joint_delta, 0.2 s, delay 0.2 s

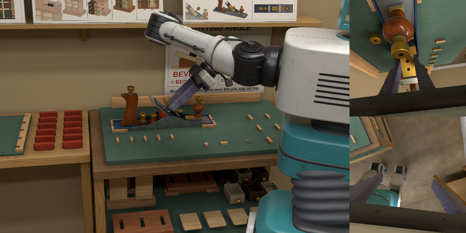R joints 123 55 -80 129 -51 104 -98, 270 -200 302, 0 0 -100, 0 -100 0, 128. L joints 106 65 -126 107 73 -110 -22, 336 511 95, -32 63 -71, -89 -45 0, 34. Torso joints 360. Base. Camera -977 162 682, 88 23 -42, 27 -96 4

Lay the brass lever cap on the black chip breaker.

L497504498501494504499490 B500500500
